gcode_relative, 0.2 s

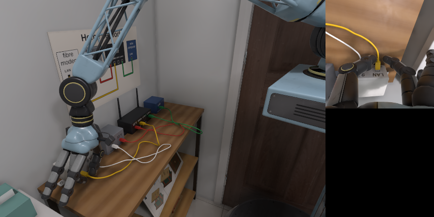R 551 576 41, -5 14 -99, -38 91 15, 14, tips 0 -20 175, 30 120 161, 0 17 178, -30 121 161. Camera 54 731 483, 63 -65 -43, -72 -69 -2

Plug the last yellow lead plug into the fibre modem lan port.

G91 G1 X-0.5 Y0.1 Z-0.2 A0.2 B-0.1 C0.0 S15.9
M100 (index) 0.0 2.8 -2.0
M100 (ring) 0.0 0.6 -1.2
